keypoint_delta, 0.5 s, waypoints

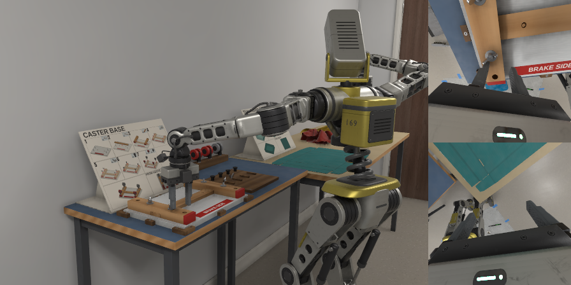R 694 188 1976, 0 100 0, 84 0 54, 110. L -104 439 1241, 0 100 1, 82 -1 57, 44. Base. Camera 506, 0 19 98, 100 0 0

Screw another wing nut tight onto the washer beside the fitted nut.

R499500500501500499501499500 L470504504500500508500500492 B500500500
